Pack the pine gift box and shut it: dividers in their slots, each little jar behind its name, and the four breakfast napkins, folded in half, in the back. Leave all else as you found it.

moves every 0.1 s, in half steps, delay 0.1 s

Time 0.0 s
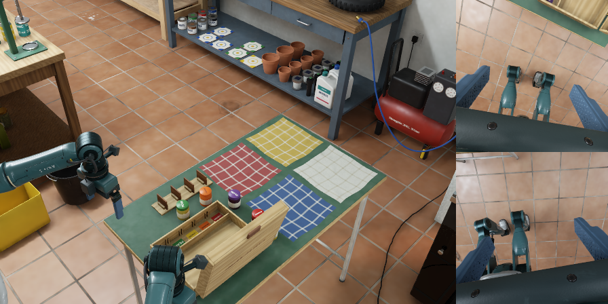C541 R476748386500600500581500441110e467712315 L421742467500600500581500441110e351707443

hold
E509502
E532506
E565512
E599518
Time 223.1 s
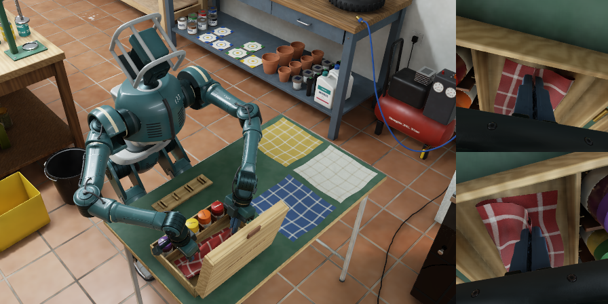C541 R475825487516598514430502572003e394775504 L509826516480596482569501428002e525760601

R504458496 L497458503499500499500
R503464497 L497464500
R501470499501498501500 L497470500
R501480499 L497480500
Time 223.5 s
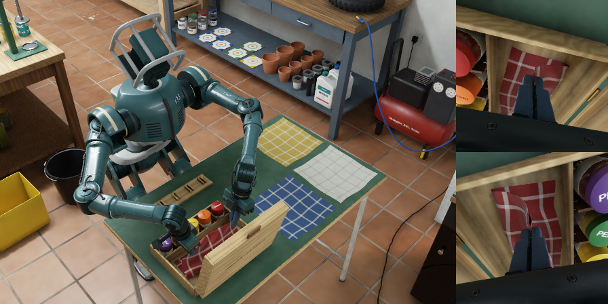C541 R475817487516598514430502572003e395771503 L509818516481596481570500428002e526756602

R501488499 L500488500
hold
L500498500
hold
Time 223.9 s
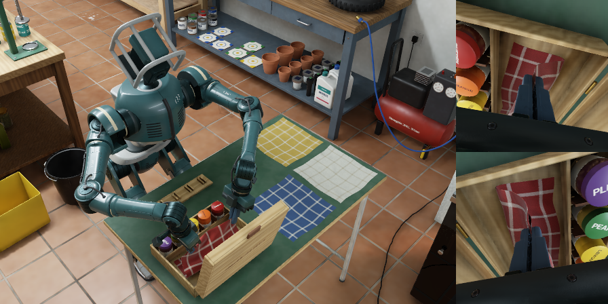C541 R476813486515598514430501571003e396770503 L509815516480596481569500428002e526754602

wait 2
R500496500 L500496500
R499488501 L499490501
R497476503 L496478504
R494468503 L496468507501500499500
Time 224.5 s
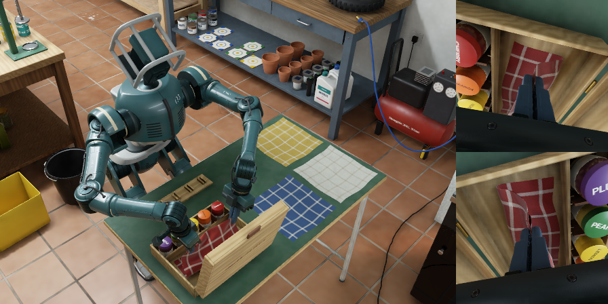C541 R476813487515598514430501571003e396769503 L508814517481596481569500428002e526754602

R493458502 L495456509
R492448503 L493448510504500498500
R492442503 L492442512
R490442505499500499500 L492442512503500497500e493460507
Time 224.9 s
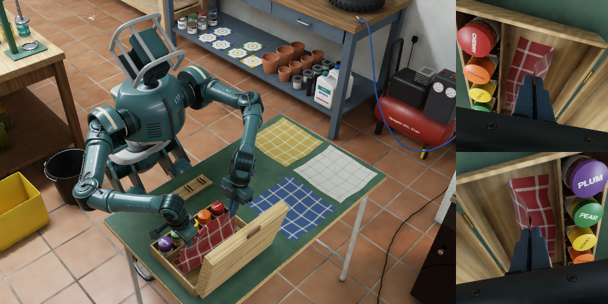C541 R474804487516598514430501571003e395766503 L507805518481597482570500428002e526749603

R493440504 L493442510
R492440506 L490442510501500499500
R492442506 L490442510503500500500
R492442506 L493440510
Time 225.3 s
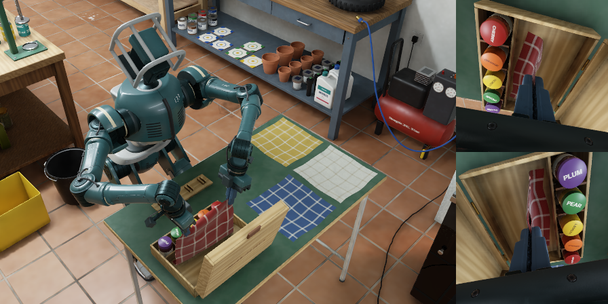C541 R472792488516598513430502571003e395761503 L506793521483597483570500428002e524741605

R492440509e500466503 L492440509501500499500
R492442509 L492442509
R493440510 L493442510
R495444511e506462505 L495444511
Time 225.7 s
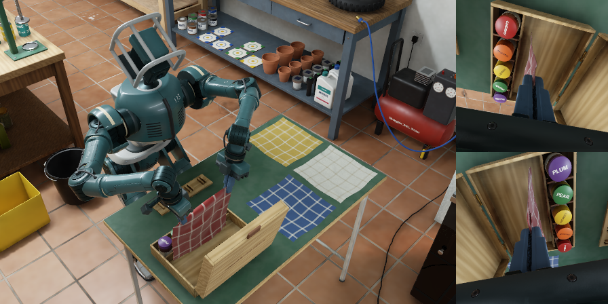C541 R470779490516598513430502571003e395755504 L504780523484597484570500428002e522735606

R503446520e506458508 L501446520
R511452529e512460508 L508452529
R521466539e514466508 L521464539
R530480544e517474508 L530480544
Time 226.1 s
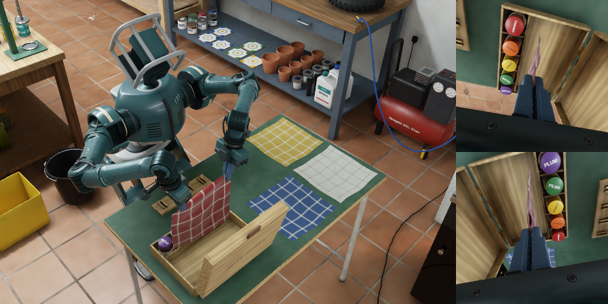C541 R471768494516598513430502571003e396747505 L504769527484597484570500428002e522730609

R535492547 L534492549
R537498548 L535498547
R537500548 L537500548
R537502548 L537502548
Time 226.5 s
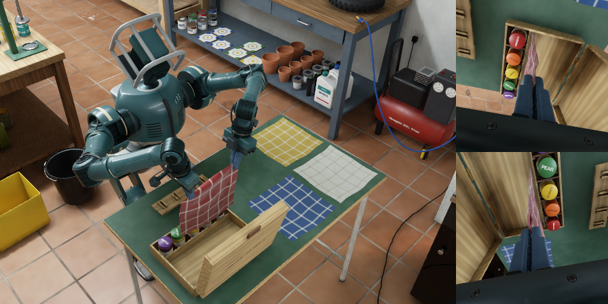C541 R477765504516598513430502571003e401743507 L511766536483597484570500428002e529728619

R537502548 L537502548
R537500546 L535502547e525498549
R537500546 L535500547
R537500548 L535500550
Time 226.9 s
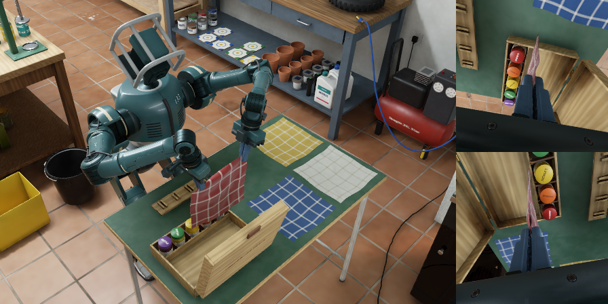C541 R485766513516598513430502571003e407742508 L518767546483597484570500428002e536729629

R537502548 L537502548
R537500548 L537500548
R535500547 L535500547
R537500548 L535500547
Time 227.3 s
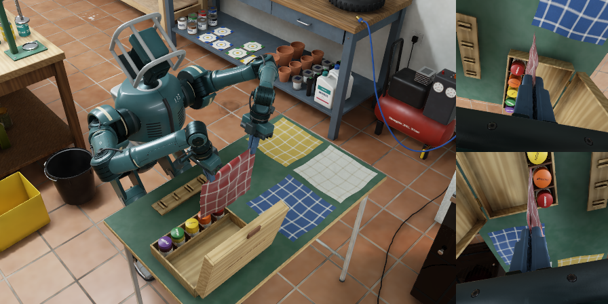C541 R493766524516598513430502571003e414741510 L526767556483597484570500428002e541730639

R538500547 L537502548
R538500547 L537500548
R537500548 L537500548e508504546
R535500547 L535500547
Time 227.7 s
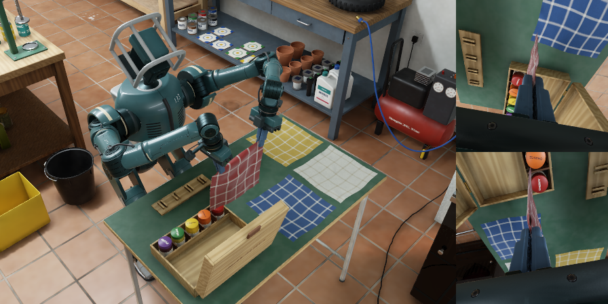C541 R500766534516598513430502571003e422740514 L534767567483597484570500428002e544732649

R535500547 L535502547
R538500547 L537502548
R538500547 L537500548
R535500547 L537500548
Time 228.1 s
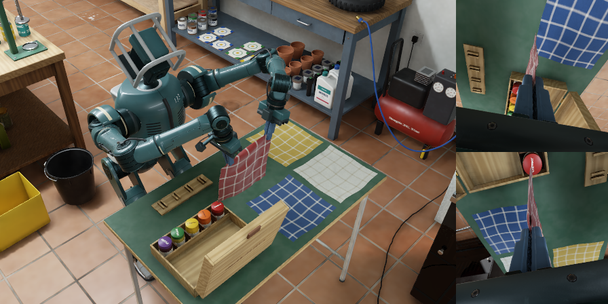C541 R508766544516598513430502571003e430738519 L541767576483597484570500428002e545734658

R535500547 L537500548
R537502548 L537502548
R537502548 L537502548
R535504547 L535506547
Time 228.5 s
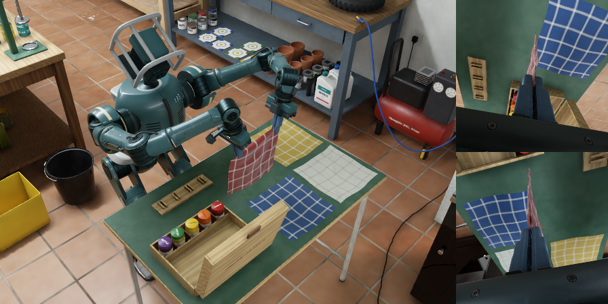C541 R515766554516598513430502571003e438737526 L549767587483597484570500428002e546737666

R534512546 L531514546e497510538
R528524543 L525524543
R516540532 L515536534
R505548521e504516496 L505548521
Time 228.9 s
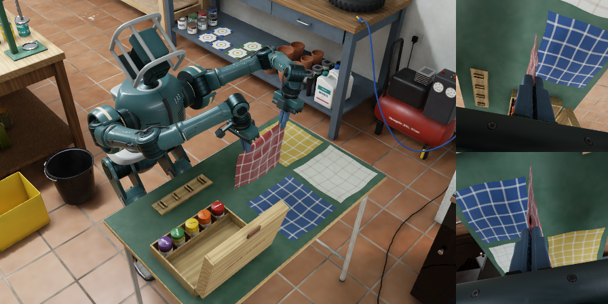C541 R522769563516598513430502571003e445738532 L556770596483597484570500428002e546740674

R497546511e497514489 L499548510
R495538506 L496538504
R497526503 L496526504
R497516500 L497516503
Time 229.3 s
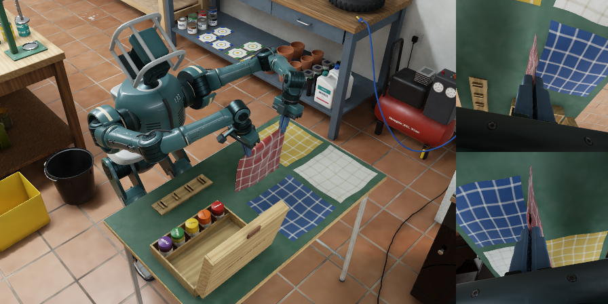C541 R523778567516598513430502571003e446741531 L556779599483597485570500428002e546744679

hold
R500502500501500501500 L500502500
hold
hold
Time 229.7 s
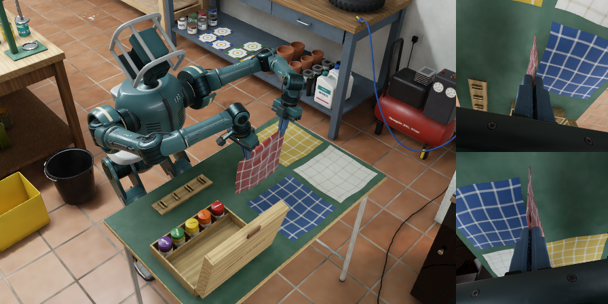C541 R522780566516598513430502571003e445742530 L556781600483597485570500428002e546745680

hold
hold
hold
hold
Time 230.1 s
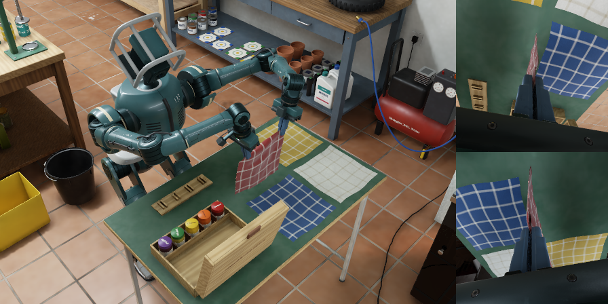C541 R522780567515598513430501571003e446742530 L556781600483597485570500428002e546745680

hold
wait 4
R501502501 L501500501
R506502505 L506502505
R509506511 L512506511
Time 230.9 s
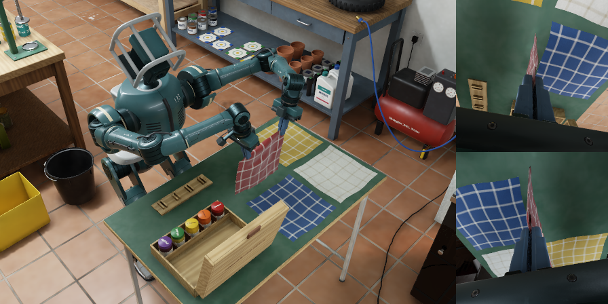C541 R522780567516598513430501571003e446742530 L556781600483597485570500428002e546745680

R513508515 L515508514
R510516521 L512516519
R506522525501500499500 L505522524
R494528524 L494528524
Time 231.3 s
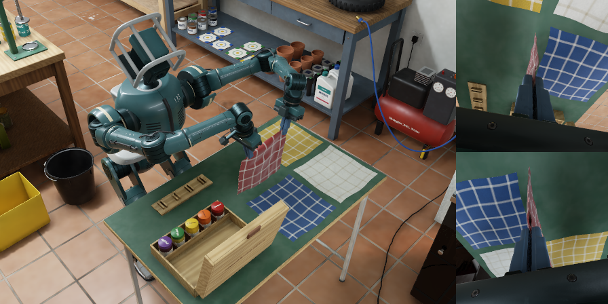C541 R525782570515598513430501571003e448743533 L558783603483597485570500428002e546747682

R485530522 L485530522
R481530520 L481530520
R479528522 L478528520
R478528523 L478528523
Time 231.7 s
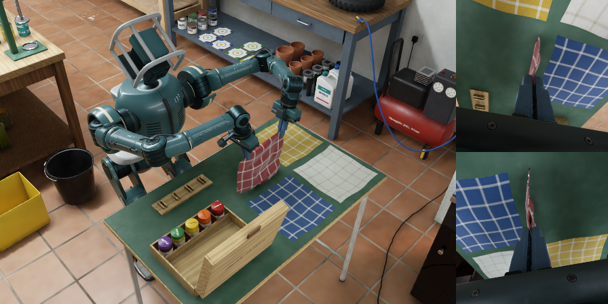C541 R523788574516598514430502571003e448746531 L556789607484597485570500428002e545751687

R478528523 L478528523
R478528523 L479528522
R478526523 L479526522
R478526523 L478526523
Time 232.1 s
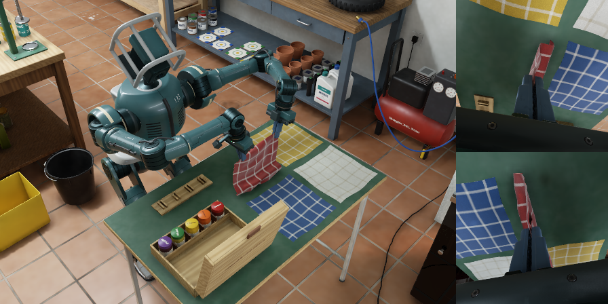C541 R518794579516598514430502571003e446748529 L552795612484597484570500428002e543754693

R478528523 L478528523
R479528522501500501500 L479528522
R479528522 L479528522
R478528523 L479528522
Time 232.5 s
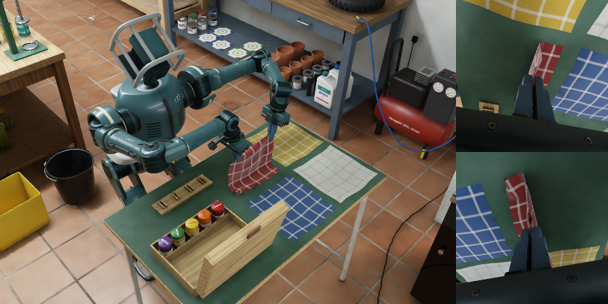C541 R514800584516598514430502571003e446750528 L547801617483597484570500428002e540758699

R479528525 L477528522
R478526523 L478528523
R478528523 L478526523
R478528523 L479526522
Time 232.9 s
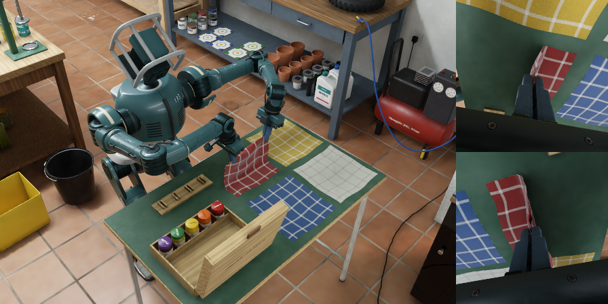C541 R509806589516598514430501571003e446752528 L543807622484597485570500428002e537761704

R478528523 L479528522
R478526523 L478528523
R479528522499500501500 L478528523
R479528525 L479528522
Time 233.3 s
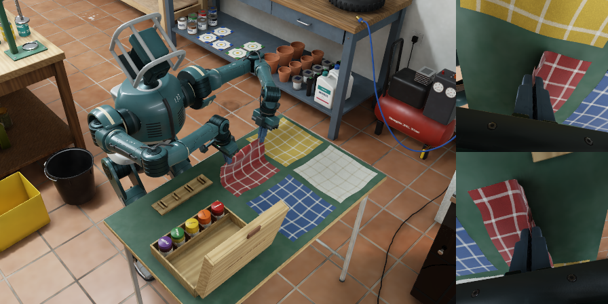C541 R505811593516598514430501571003e447754528 L538813626483597485570500428002e533764709

R479528525 L479528522
R478528523 L478526523
R478526520 L477526522
R479526522 L478528520e475518523
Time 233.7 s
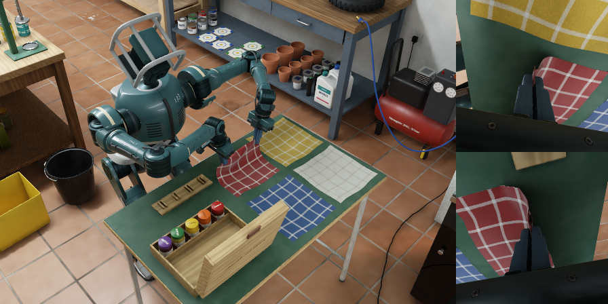C541 R500817598516598514430501571003e448756529 L534818631483597485570501428002e529767714

R478528523 L479528522
R478528523 L479526522
R479526522 L479526522
R484522517 L484522517
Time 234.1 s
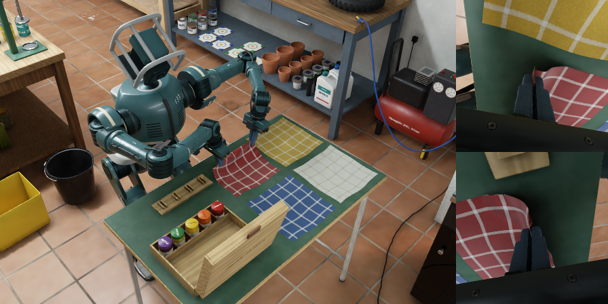C541 R496823603516598514430502571003e450758531 L529824636483597485570501428002e524770718

R486518515e507498510 L486518515
R490512510e506498508 L490512510
R495506506500500500528 L495506506499500499528
R497504503
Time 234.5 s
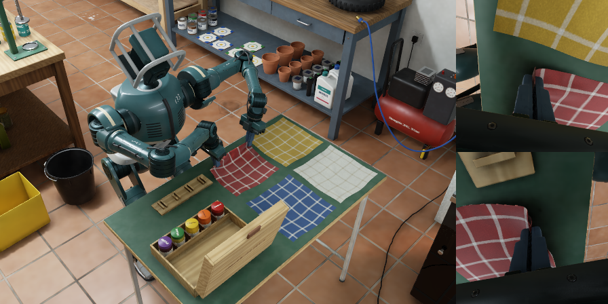C541 R493827606516598513430502571003e451759532 L526828639483597485570501428002e520771721

L500500500
R500500500
hold
hold
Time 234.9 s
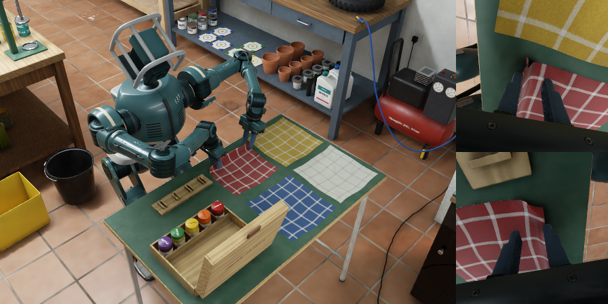C541 R492828606516598514430501571031e451759532 L526828639484597484570500428030e519771722

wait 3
R500496500 L500496500
R500490500 L500490500
R500480500 L500482500
R501472499500500500522 L501474499501500501522
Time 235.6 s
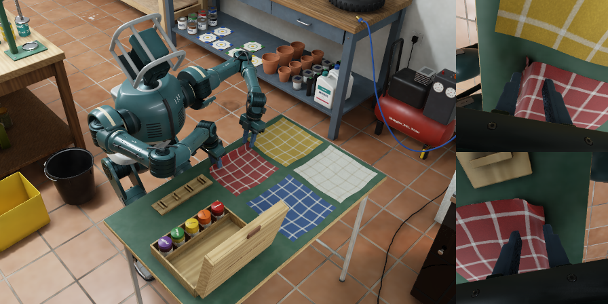C541 R493827606516598514430501571031e451758532 L526828639484597484570500428030e519771722

R503464494 L503464494
R505460486 L507460487
R511468471 L513470474501500499500
R519482460 L520482461
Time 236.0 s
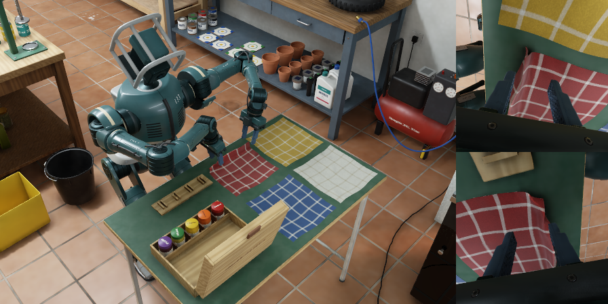C541 R493820605516598513430502571050e450755531 L527821638483597485570500428051e521771721

R521496451 L524492454
R520500453 L521498457
R517500461 L517502464501500499500
R515500470 L515502470
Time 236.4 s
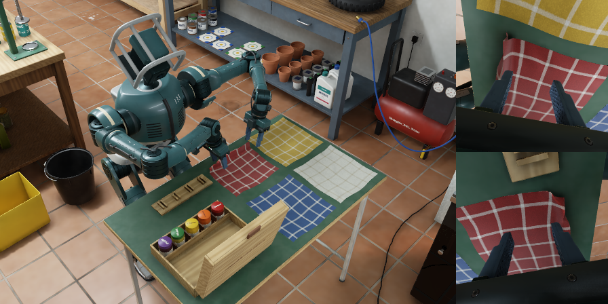C541 R497817596516598514430501571053e446755527 L531818629484598485570501428052e530766713

R509502479 L511500480
R505502486 L508500488
R503500494
L501500499
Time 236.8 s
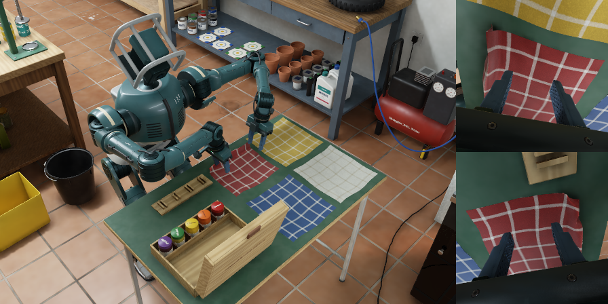C541 R499817591516598514430501571053e444756525 L533818625485598486570501428052e535764708

hold
hold
R499502501500502500500 L500502500500502500500
R499506501 L500506500500504500500
R499514504500506500500 L500512500500506500500
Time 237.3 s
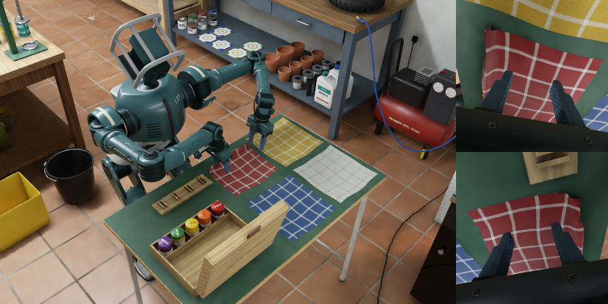C541 R499817591516598513430501572053e444756525 L534819624485598486569501427052e535764708

R496520507500508500500 L500518500500508500500
R495526509500510500500 L500526503500510500500
R495530509500512500500 L500530503500512500500
R495536509500514500500 L499534501499514499500
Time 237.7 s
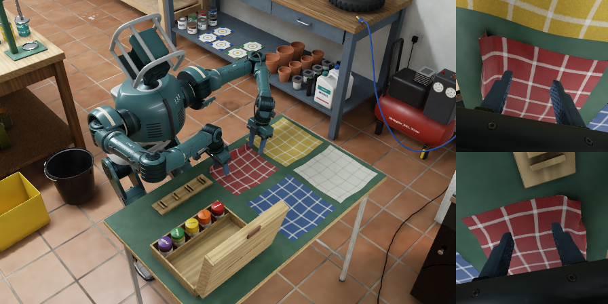C541 R498822592517598512435501576053e444757525 L534823625484598487564501423052e535764707

R495538509500512500500 L499536501500512500500
R496534504 L500534500500508500500
R497528503 L500528500
R500520500 L500518500
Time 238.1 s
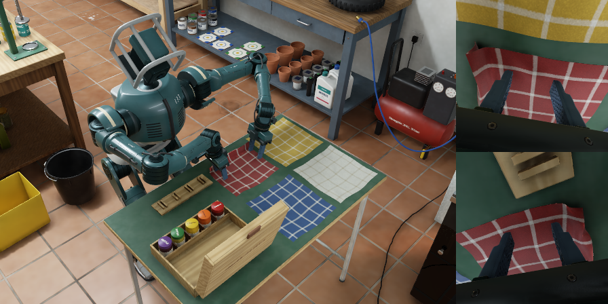C541 R498829594517598511440501580053e446761526 L534830625483598488558500419052e536765706

R500512500 L500510500
hold
L500502500
hold
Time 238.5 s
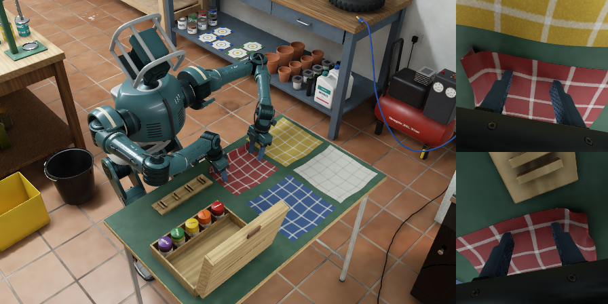C541 R498832594517598511440501580053e446762526 L534832625483598488558500419052e536765706

hold
R500502500 L500502500
R500504500 L500504500
R500506500 L501506501
R500506500 L501506501
R500506500 L500506500
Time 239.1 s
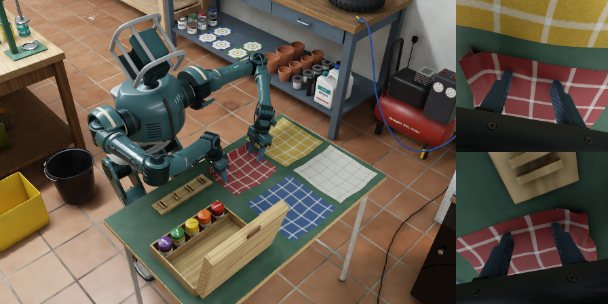C541 R498832594518598511440501580053e446763526 L534833625483598488558500419052e536765706

R500506500 L500506500
R500506500 L500506500
R499506499 L500508500
hold
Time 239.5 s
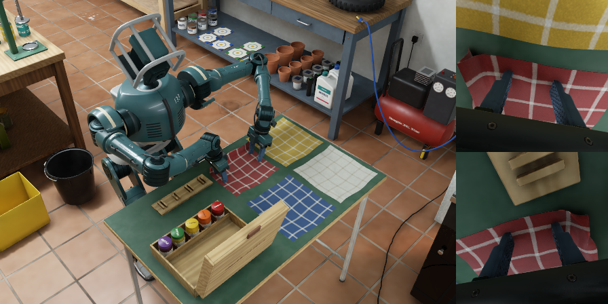C541 R498833594518598511440502580053e446763526 L534834625483598488558500419052e536765705

L500506500
hold
hold
R500508500500502500493 L500506500500500500493
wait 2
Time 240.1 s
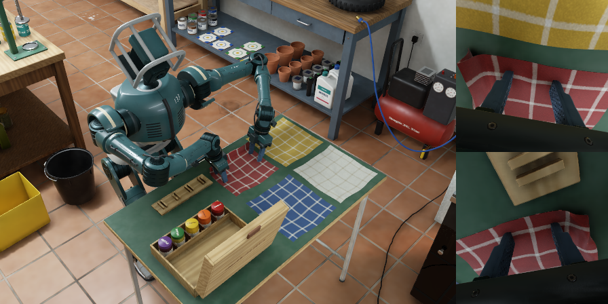C541 R498833594518598512441502580047e446763526 L534834625483598488558500419047e536765705

hold
R499508499501500501493 L500506500500498500493
hold
hold
